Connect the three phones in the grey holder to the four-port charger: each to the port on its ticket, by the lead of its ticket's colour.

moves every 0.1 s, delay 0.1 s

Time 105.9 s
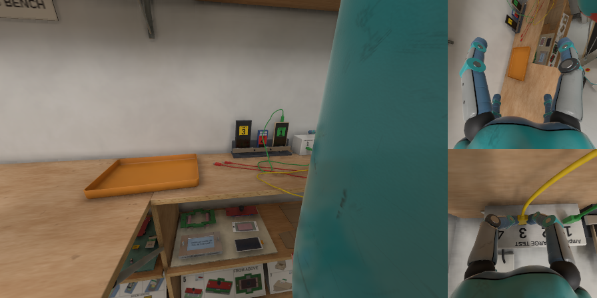C520 R621558421487575565424450542100t500484622i517500622m500598606r402500606e616506316 L439459257539555574585509448126t500573623i573500623m500427623r427500623e391480174 E443520

R499498507
R498498508
R498499508
R498499509
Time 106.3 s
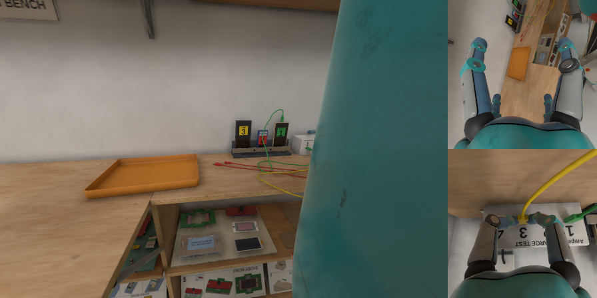C520 R621558423487575565424450542100t500485621i517500622m500598606r402500606e615506318 L439459257539555574585509448126t500573623i573500623m500427623r427500623e391480174 E443520

R498499507
R498498507
hold
R498499506
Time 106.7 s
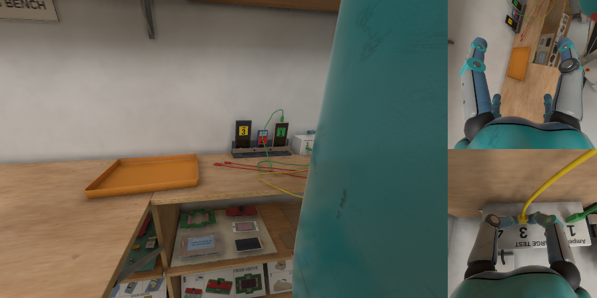C520 R621558424487575564424451542100t500485621i518500622m500598606r402500606e614506319 L439459257539555574585509448126t500573623i573500623m500427623r427500623e391480174 E443520

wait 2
R499499503
R499499500
R499499498
R500499498
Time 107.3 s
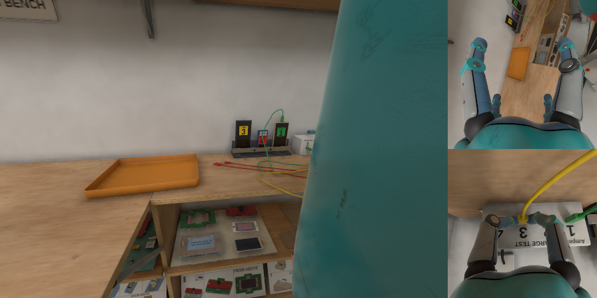C520 R620558423487575565424450542100t500485621i517500622m500598606r402500606e614506318 L439459257539555574585509448126t500573623i573500623m500427623r427500623e391480174 E443520

R500499498
hold
hold
Rt500491499i505500499
Rt500493498
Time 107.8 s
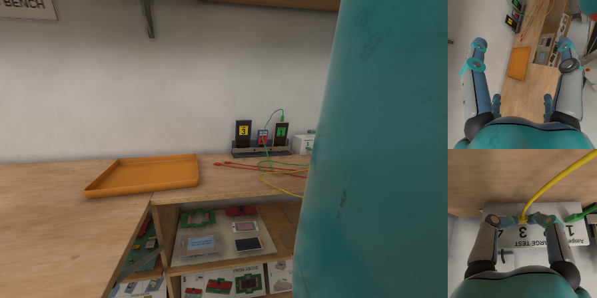C520 R620558423487575565424450541100t500484621i517500622m500598606r402500606e615506317 L439459257539555574585509448126t500573623i573500623m500427623r427500623e391480174 E443520

Rt500493498
Rt500492498i505500499
Rt500494502i508500501
Rt500496503i505500502
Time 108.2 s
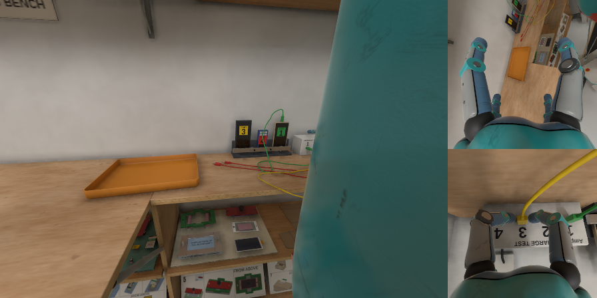C520 R620558422487575565424450541110t500475619i522500621m500598606r402500606e615506317 L439459257539555574585509448126t500573623i573500623m500427623r427500623e391480174 E443520

Rt500500503
hold
hold
Rt500501500
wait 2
R501493490t500504501i495500500m500466517r534500517
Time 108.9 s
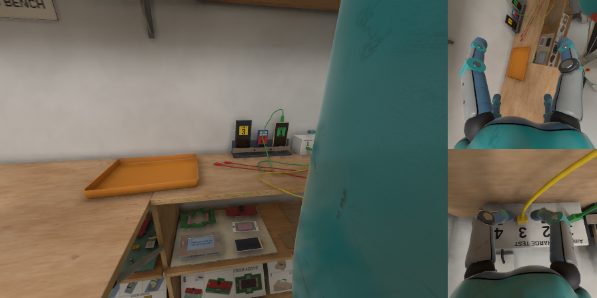C520 R620558422487575565424450541111t500474622i527500623m500598606r402500606e615506317 L439459257539555574585509448126t500573623i573500623m500427623r427500623e391480174 E443520

R501486479500501500500m500463517r538500517
R500483473498506500500i496500500m500467513
R498484472496511501500m500480504r520500504e516487473
R496486471495514502500m500485501r515500501e510498474
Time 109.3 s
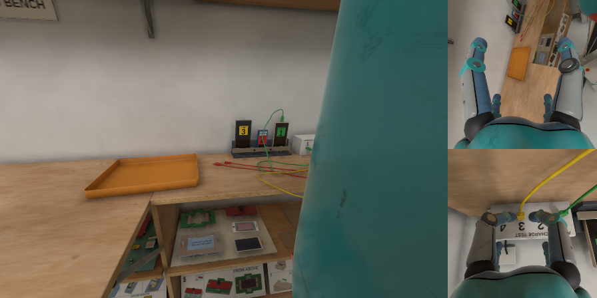C520 R620553413491576564427451547073t500477623i523500623m500564623r436500623e620503309 L439459257539555574585509448126t500573623i573500623m500427623r427500623e391480174 E443520

R496488469494516502500m500487500r513500500e504510474
R496489468494517501500m500488500r512500500e500517476
R494491468495517501500m500488500r512500500e496522478
R493494468496518501500m500488500r512500500e494522480
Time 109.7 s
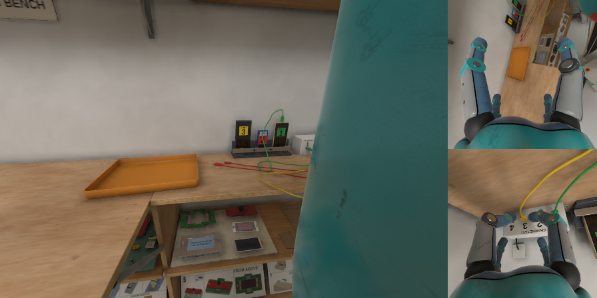C520 R619548399504581558442455568058t500477623i522500623m500549623r451500623e623506297 L439459257539555574585509448126t500573623i573500623m500427623r427500623e391480174 E443520

R493496468496518501500m500488500r512500500e496515483
R493498469496518500500m500488500r512500500
R492499470497518500500m500488500r512500500
R491501472498518500500m500488500r512500500
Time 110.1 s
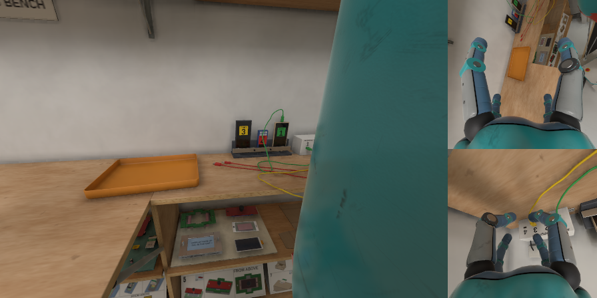C520 R616547385519584550463459583045t500477623i522500623m500535623r465500623e621512289 L439459257539555574585509448126t500573623i573500623m500427623r427500623e391480174 E443520

R492504474498517499500m500491500r509500500
R493506476498517499500t500506498i492500497m500494498r506500498
R493508478499518499500t500501500i499500500m500497500r503500500
R493510481500518498500t500503499i496500499m500496499r504500499
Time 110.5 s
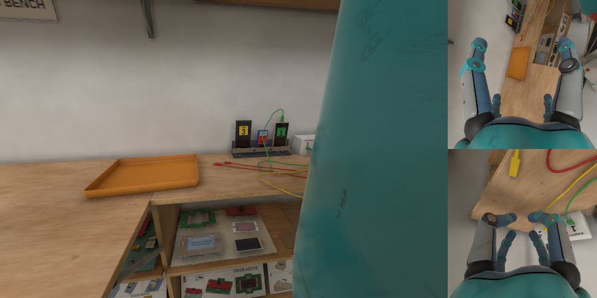C520 R613549373533585541486461591032t500480622i519500622m500525622r475500622e620516284 L439459257539555574585509448126t500573623i573500623m500427623r427500623e391480174 E443520

R494511485500517498500t500505498i492500497m500490497r510500497
R496511489500515498500t500498501i503500501m500498501r502500501
R497511492500512498500m500500501
R498514494500507499500r497500502
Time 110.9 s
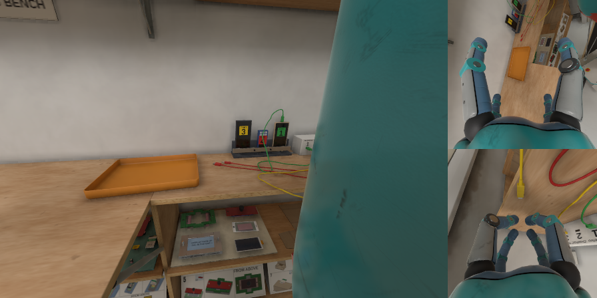C520 R611554367545583532508461592025t500481622i517500621m500520622r480500622e616522284 L439459257539555574585509448126t500573623i573500623m500427623r427500623e391480174 E443520

R499515496
R500509498t500499500
R500502499500500500500
hold
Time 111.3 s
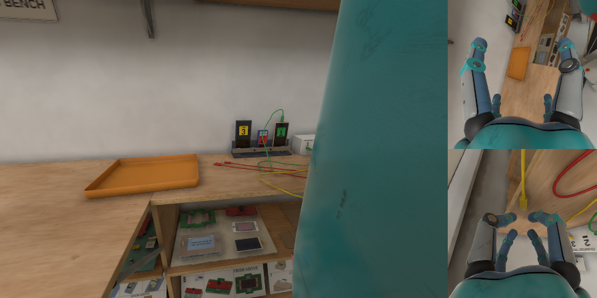C520 R610559365547583530511461591030t500478623i522500623m500522623r478500623e614525283 L439459257539555574585509448126t500573623i573500623m500427623r427500623e391480174 E443520

hold
R499504500
R498508500500499500500
R498511500499499500500
R498511500499499500500
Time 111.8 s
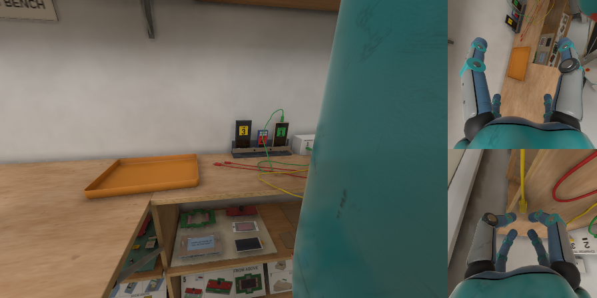C520 R610561365546583531511460591030t500478623i522500623m500522623r478500623e613526283 L439459257539555574585509448126t500573623i573500623m500427623r427500623e391480174 E443520

R499509500
R500506500
hold
hold
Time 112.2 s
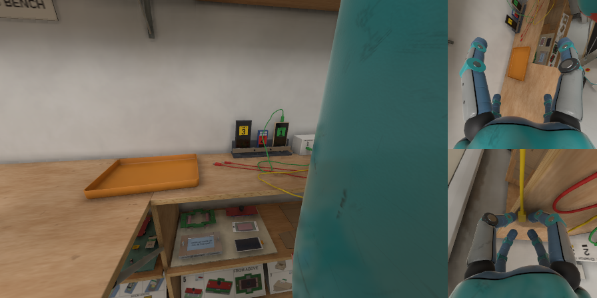C520 R609565366546583530510461592030t500478623i522500623m500522623r478500623e612528282 L439459257539555574585509448126t500573623i573500623m500427623r427500623e391480174 E443520

hold
R500501499t500505500i495500500m500496500r505500500
R500503499
Rt500505500i495500500m500496500r505500500
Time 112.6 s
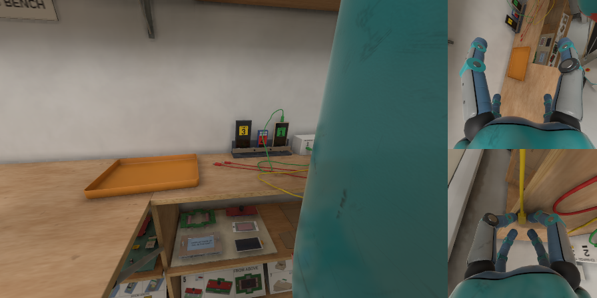C520 R609566365546583530510461592027t500480623i519500623m500521623r480500623e612528282 L439459257539555574585509448126t500573623i573500623m500427623r427500623e391480174 E443520

R501501501t500500499i496500500m500495500r506500499
Ri496500500
R501501501i501500500m500495500r504500500
Rt500506498i494500497m500494497r506500497
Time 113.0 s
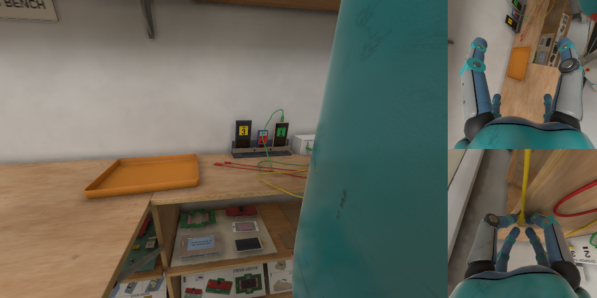C520 R609566365546583530510461592022t500480623i515500623m500516623r486500623e612528282 L439459257539555574585509448126t500573623i573500623m500427623r427500623e391480174 E443520

Rt500516493i481500488m500481488r519500488
Rt500524486i470500478m500472478r528500478
Rt500525485i472500479m500475480r525500480
Ri473500479m500479484r521500484
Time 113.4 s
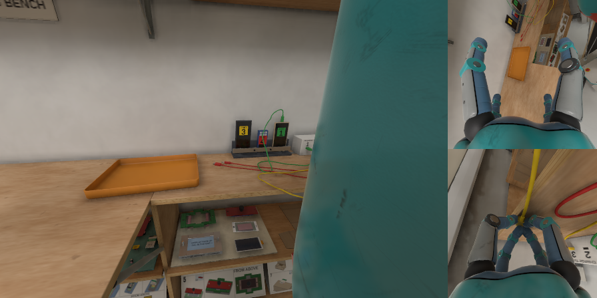C520 R609567365546584530510462592010t500483622i510500620m500506617r495500617e612528282 L439459257539555574585509448126t500573623i573500623m500427623r427500623e391480174 E443520

Rm500480484
Rr520500485
Rm500508505r491500505
Rm500509503r491500503
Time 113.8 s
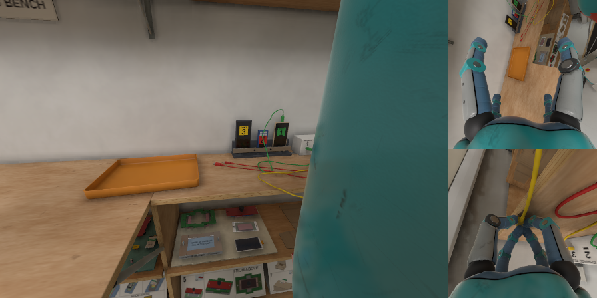C520 R609567365546584530510462592009t500483622i510500620m500506617r495500617e612528282 L439459257539555574585509448126t500573623i573500623m500427623r427500623e391480174 E443520

Rm500509503r490500503
Rt500524485i476500480m500509501r490500503
Ri478500482m500510502r488500504
Ri479500483m500510502r487500504
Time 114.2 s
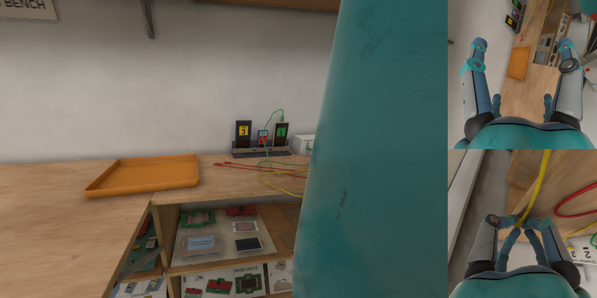C520 R609567365546584530510462592020t500482623i506500619m500516621r485500620e612528282 L439459257539555574585509448126t500573623i573500623m500427623r427500623e392480174 E443520

Ri480499484m500510502r486500504
Ri486499489m500510501r487500503
hold
R500498504t500521486i503500503m500510500r492500499
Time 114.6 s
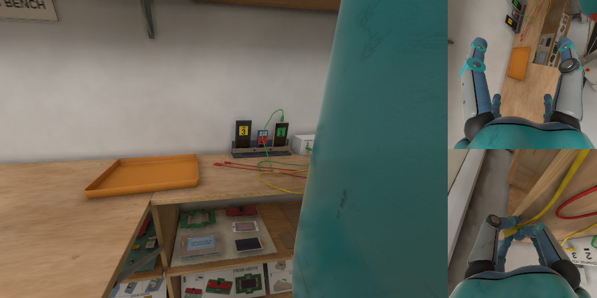C520 R609567364546584529510462592028t500486621i488500605m500527623r469500625e612528282 L439459257539555574585509448126t500573623i573500623m500427623r427500623e391480174 E443520

Ri509500509m500511501r493500499
Ri510500509m500511500r492500498
Rt500520486i510500509r494500499
Rt499521486i510501509
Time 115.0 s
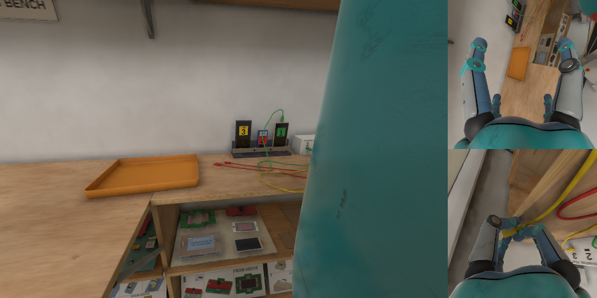C520 R609567364546584529510463592039t500486621i489500605m500538623r461500623e612528282 L439459257539555574585509448126t500573623i573500623m500427623r427500623e391480174 E443520

Rt499521486i510501509
Rt499521486i511501510
R500496505t499515491i511502510
R500492504t499514492i512503510
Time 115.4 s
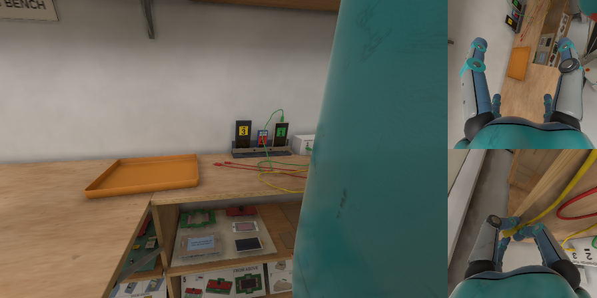C520 R609567364546584529510462592042t500486621i489500606m500541623r459500623e612528282 L439459257539555574585509448126t500573623i573500623m500427623r427500623e391480174 E443520

R500489505t499515491i512502510
R501490508500499501500t499513492i510504508
R503492510498496502500t499512493i510504508
R505494511494492502500t499512493i510504508
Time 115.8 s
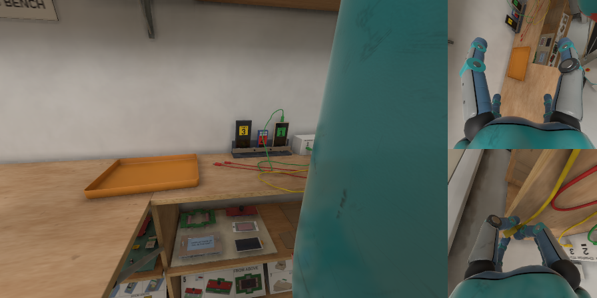C520 R609564367545584530509462592042t500485622i490500607m500541623r459500623e612527283 L439459257539555574585509448126t500573623i573500623m500427623r427500623e392480174 E443520

R506495511491488503500t499513492i511503509
R508495512490486505500t498513492i511503509
R510495513491485505500t498513492i511503509
R511496514491485505500
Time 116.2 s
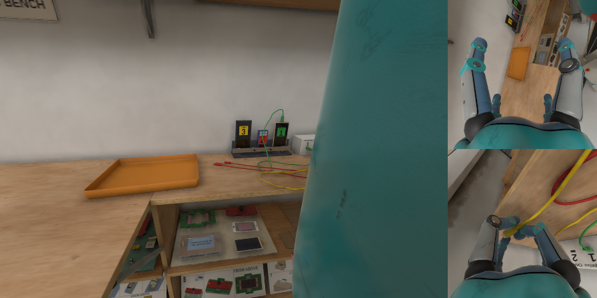C520 R612562372535590526493475597042t500485622i490500607m500541623r459500623e616522289 L439459257539555574585509448126t500573623i573500623m500427623r427500623e391480174 E443520

R511497514491485505500
R511498513492485506500
R511499512493485506500
R512499512493484506500
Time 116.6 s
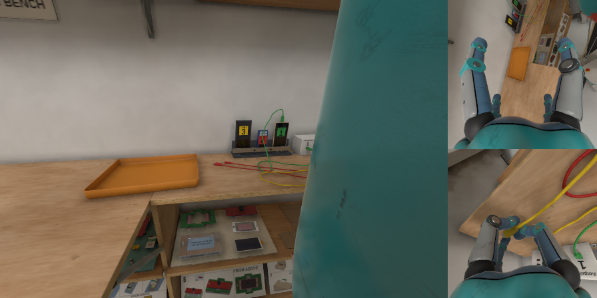C520 R617562378522596520472486595043t500485622i490500607m500541623r459500623e619515295 L439459257539555574585509448126t500573623i573500623m500427623r427500623e391480174 E443520

R512500511493484506500
R510501510494484506500
R508502509495485506500
R507502507496487505500
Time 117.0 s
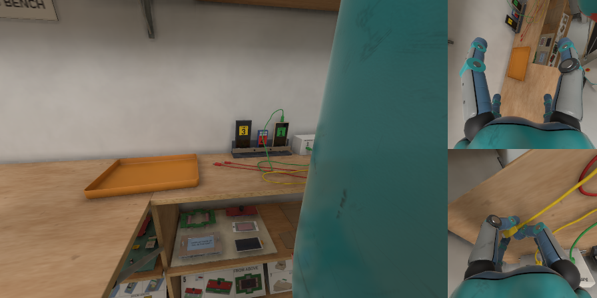C520 R621563383508599514451492587043t500485622i490500607m500541623r459500623e620510302 L439459257539555574585509448126t500573623i573500623m500427623r427500623e391480174 E443520

R505502505497490504500
R504503504498494503500
R504503503499497501500
R502502501
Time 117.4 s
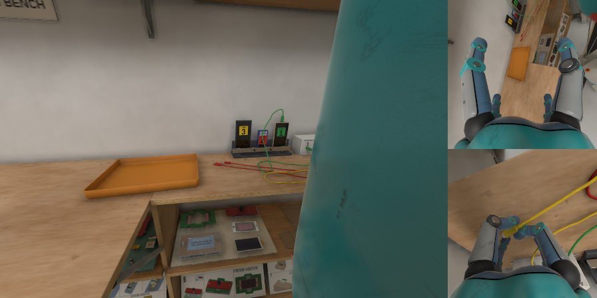C520 R623564385501599510441492580043t500485622i490500607m500541623r459500623e619509307 L439459257539555574585509448126t500573623i573500623m500427623r427500623e391480174 E443520

hold
hold
R500501500t500511493i509500508
R501503500t500505497i504500503
